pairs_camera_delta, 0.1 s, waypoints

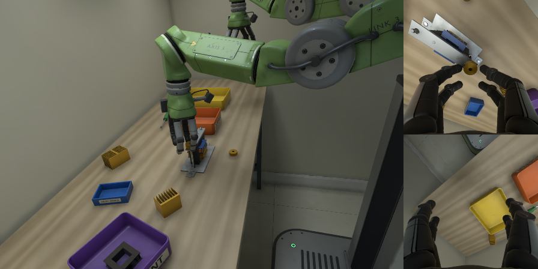R 161 -352 1018, 11 87 48, -77 38 -51, 126, tips 18 -74 147, 18 74 147, -18 74 147, -18 -74 147. L -50 26 669, 4 88 47, 31 43 -84, 32, tips 18 24 146, 18 -24 147, -18 -24 146, -18 24 146. Base. Camera 435, -11 -87 -49

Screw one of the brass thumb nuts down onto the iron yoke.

R: position x=+0 y=+0 z=+0 middle middle_x=+0 middle_y=+0 middle_z=+0 | L: position x=+7 y=+4 z=-7 rotation rx=-4.3 ry=-33.6 rz=-18.8 grip=-1 thumb thumb_x=+0 thumb_y=-1 thumb_z=+0 index index_x=+0 index_y=+1 index_z=+0 middle middle_x=+0 middle_y=+1 middle_z=+0 ring ring_x=+0 ring_y=-1 ring_z=+0 | base forward=+0 left=+0 turn_left=+0.0
